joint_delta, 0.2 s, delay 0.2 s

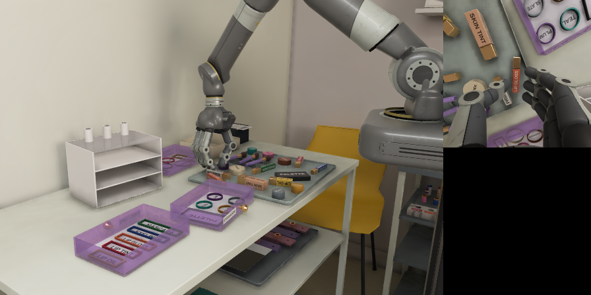R joints -9 47 -22 97 15 57 -101, 605 -48 73, -9 12 -99, 57 82 5, 25, tips 0 -26 176, 30 23 178, 0 23 178, -30 23 178. Torso joints 775. Base. Camera 91 1086 460, 38 -88 -26, -92 -40 1

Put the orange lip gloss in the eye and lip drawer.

R511526512493515477498501t500500500i500500500m500500500r500500500 B500500500
